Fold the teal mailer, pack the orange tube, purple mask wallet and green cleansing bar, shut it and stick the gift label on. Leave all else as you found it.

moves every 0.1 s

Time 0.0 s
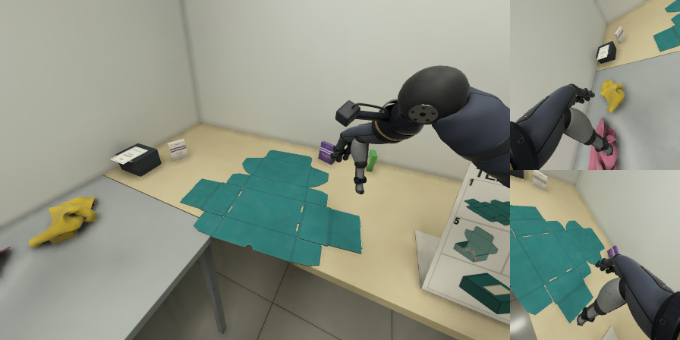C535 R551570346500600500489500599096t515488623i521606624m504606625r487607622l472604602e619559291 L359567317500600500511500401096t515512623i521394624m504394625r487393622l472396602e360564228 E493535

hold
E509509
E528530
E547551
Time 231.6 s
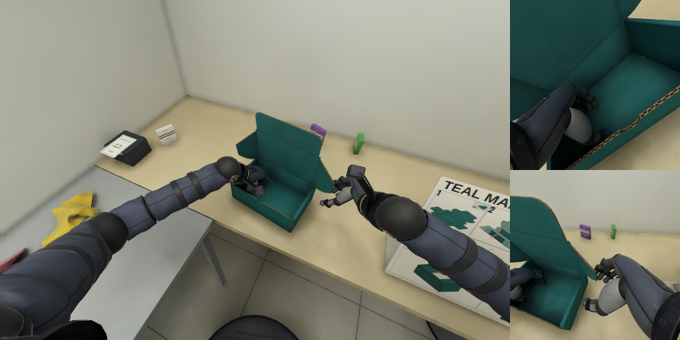C549 R549623331450581531558505581048t515516624i521580625m504578625r487578621l473580609e621600247 L501658361500600500433500426046t515484624i521423626m504422625r487422622l473420609e418608298 E506549

R465504498i500496500
R467500510
R471497519i500496500
R477496524i500496500
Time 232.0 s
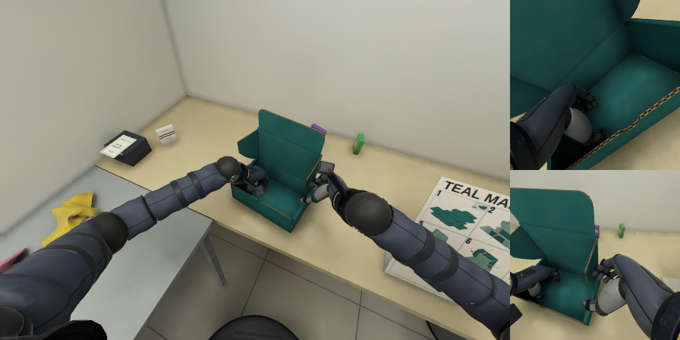C549 R536622336450581531558505581047t515516624i521578625m504578625r487578621l473580609e610609257 L501658361500600500433500426046t515484625i521423626m504422625r487422622l473420609e419608298 E506549

R484496523
R492498515
R499500506 Lt503502500
R506501496
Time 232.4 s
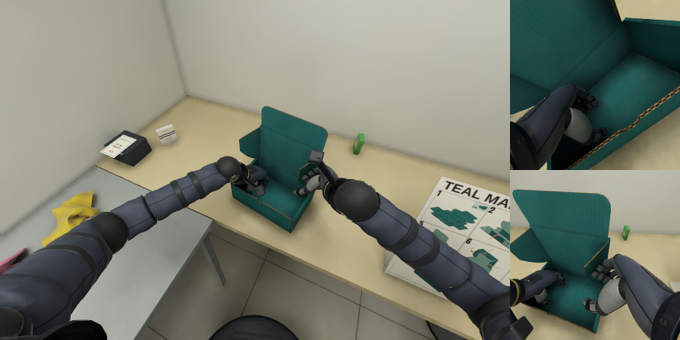C549 R534621340450581531558505581045t515516624i520575625m504578625r487578621l473580609e606610263 L502658361500600500433500426046t515484624i521423625m504422625r487422622l473420609e419608298 E506549

R511501489i501501500 Li500498500
R514499483500500499500i501502500e517492485
R511497479500500497500i501503500e515492488 Lm499500500
R498494478500500493500
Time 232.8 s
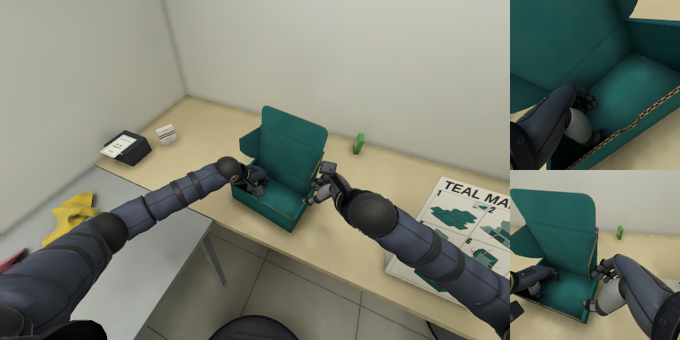C549 R538620331453582531558503581046t515516624i521577625m504578625r487578621l473580609e611607257 L501658361500600500433500426047t515484624i521423625m504422625r487422622l473420609e418608298 E506549

R485490479499500489500
R481490483500500489500i500501500 Lt503502501
R485492488500500492500
R492496494i499500500
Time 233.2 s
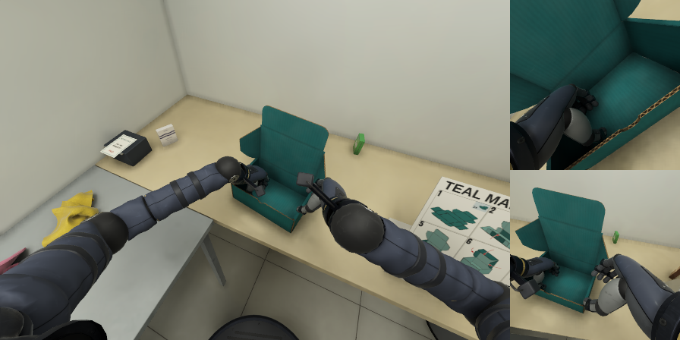C549 R532616324464588531558495581047t515516624i522578625m504578625r487578621l473580609e604610264 L502658361500600500433500426046t515484624i521422625m504422625r487422622l473420609e419608298 E506549

hold
hold
Lm501499501
R500501502500500499500
Lt503503501
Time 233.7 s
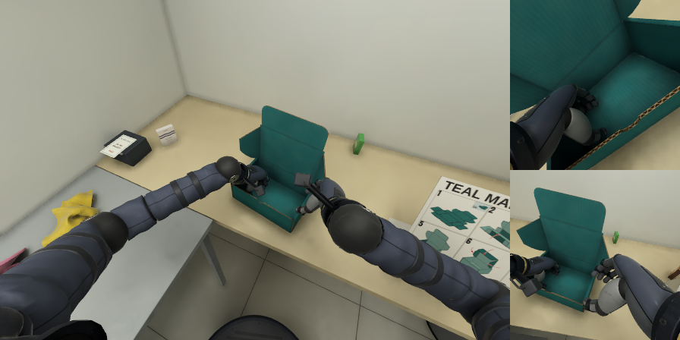C549 R532616323465588531558495581047t515516624i521578625m504578625r487578621l473580609e603611265 L501658361500600500433500426046t515484624i521422625m504423625r487422622l473420609e419608298 E506549

R498499502499498499500 L498509497t503507501i500494500m501495501r501496500l500496500
R493496501497494496500 L498499497t502508501i500494500m500494501
R489490500495488493500 L500485497t502509500i500494500m500494500
R487483499493483489500 L504469497500501499500t499503500i500499500m500495500r500499500e496488508
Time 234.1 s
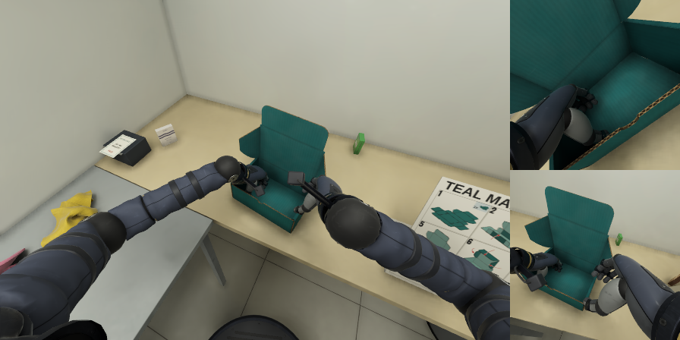C549 R530614323466590527553495585047t515516624i521578625m504578625r487578621l473580609e601609269 L501657359500600499433499426057t517489625i521417625m504418626r488419622l473416609e417608298 E506549

R492476500492480487500 L507457496500503500500t498498499i500505500m500504499r500503500l500504500
R501471503493478487500e504467530 L510452494500503500500t498496500i500505500
R515467506493478487500e523450524 L508449493500502500500t499490500i500505500r500505500
R530463509494479487500e540434511 L503447494t499495500i500505500m500505500r500505500l500504500
